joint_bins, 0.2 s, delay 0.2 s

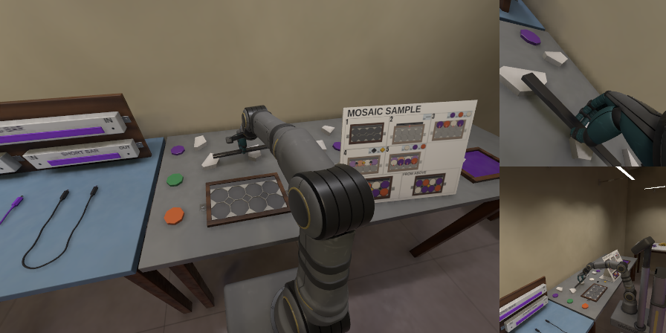R joints -5 11 -1 93 0 39 1, 558 53 911, 1 0 -100, 100 7 1, 12, tips 13 28 104, 18 52 105, 4 52 105. Torso joints 368. Base. Head -12 44. Camera 20 142 1344, 70 -15 -69, -21 -98 0

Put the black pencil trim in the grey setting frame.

126 106 135 152 117 128 147 0 128 128 128 128 128 128 128 128 128 128 128 128 128 128 128
